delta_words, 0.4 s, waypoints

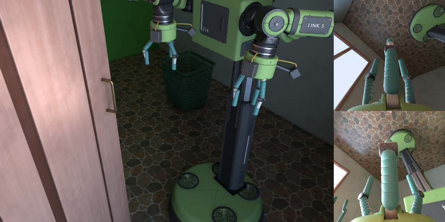R -17 448 947, 0 100 0, -57 0 82, 102. L 218 459 698, -13 99 -11, -33 6 94, 60. Camera 1660, -1 56 83, 100 2 0

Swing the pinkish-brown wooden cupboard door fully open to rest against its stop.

R right 10 down 1 away 23 tipaway 0 open 1 L left 108 down 39 away 73 tipnear 1 cw 18 tipleft 13
